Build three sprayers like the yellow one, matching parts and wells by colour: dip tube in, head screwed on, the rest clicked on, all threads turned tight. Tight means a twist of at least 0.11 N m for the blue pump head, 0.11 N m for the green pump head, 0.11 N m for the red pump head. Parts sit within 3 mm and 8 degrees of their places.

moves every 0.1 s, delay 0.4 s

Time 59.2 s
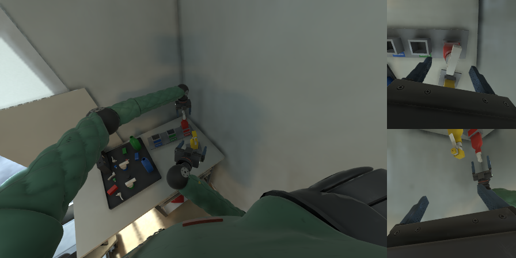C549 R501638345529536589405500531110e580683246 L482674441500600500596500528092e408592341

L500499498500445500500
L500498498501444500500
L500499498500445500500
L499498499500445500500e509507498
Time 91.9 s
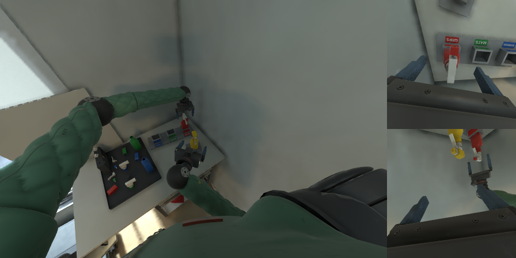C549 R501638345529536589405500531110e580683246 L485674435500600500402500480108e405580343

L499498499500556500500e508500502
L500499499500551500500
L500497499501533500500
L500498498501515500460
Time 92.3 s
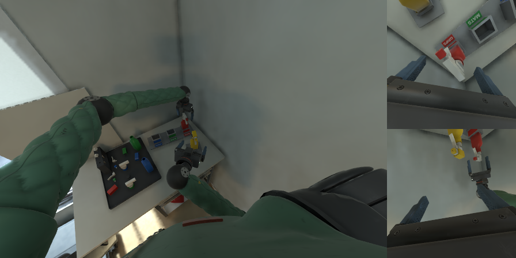C549 R501638345529536589405500531110e580683246 L485674435500600500416500555108e405580344

L499499498500503500460
L499500499500500500460
L499499499500499500475
hold
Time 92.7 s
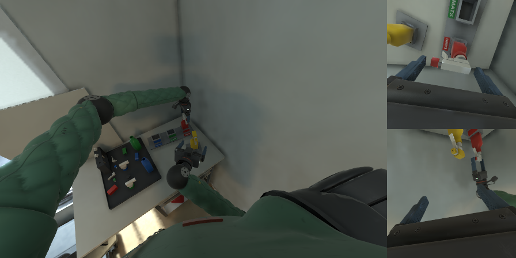C549 R501638345529536589405500531110e580683246 L485674435500600500461500592108e406579344

hold
L500499498
hold
hold
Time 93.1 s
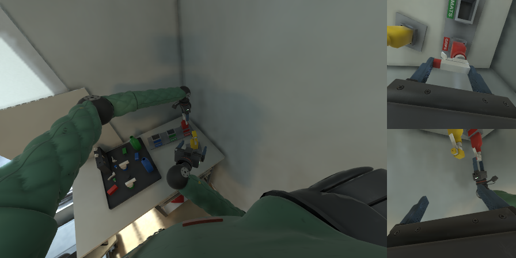C549 R501638345529536589405500531110e580683246 L485674435500600500461500592075e406579344

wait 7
L499499498500500500519
hold
hold
hold
L499497499
L498487497
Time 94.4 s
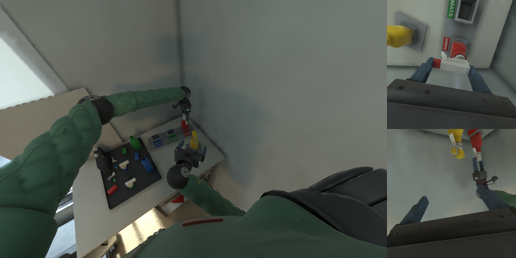C549 R501638345529536589405500531110e580683246 L485674435500600500461499592075e406579344

L496475495500499500500e495488501
L487472486500498500500e482485498
L477479475500497500460e468488492
L468488465500496499460e457494486
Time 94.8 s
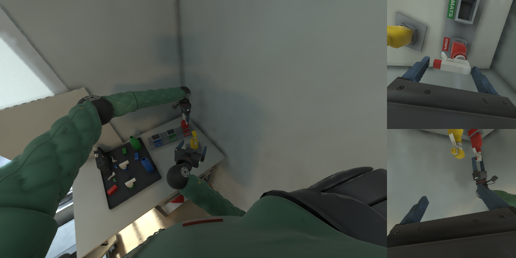C549 R501638345529536589405500531110e580683246 L485674435500600500461500592094e406579344

L463493461500495499460e454495483
L461498458499495500475e453497479
L461501457499495500500e454498477
L462504457499495500500
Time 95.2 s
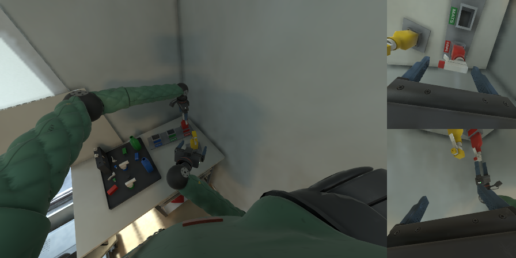C549 R500638345529536589405500531110e580683246 L480666430499600500459499591088e396573342

L461505457500495500500
L461507456500495500500
L461508457500495500500e461502471
L461509457499495500500e464501471
